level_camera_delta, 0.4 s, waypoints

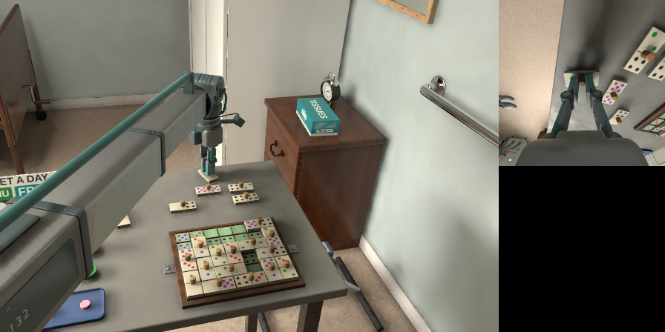R -82 656 1002, 0 100 0, 57 0 -82, 11. Base. Camera 1485, 2 54 84, 100 -4 0

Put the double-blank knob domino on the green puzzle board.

R501491499500500500495 B500500500
